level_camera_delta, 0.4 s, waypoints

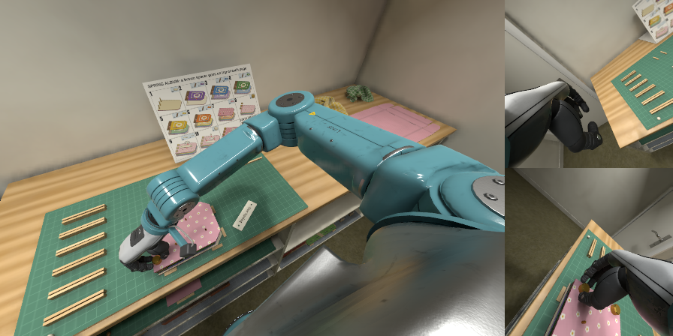R -230 462 132, 1 100 1, -93 1 -36, 17, tips 12 31 124, 24 62 126, 6 63 125. L -504 163 -102, 0 100 0, 60 0 -80, 13, tips 17 -27 107, 17 -67 108, 6 -44 74. Base. Head -37 47. Camera 519, 0 73 68, 100 0 0

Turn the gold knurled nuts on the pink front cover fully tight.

R499499502500432500504t502498500i500502500m500501500 L499500499500500500499t500500500i501500500m500500500 B500500500
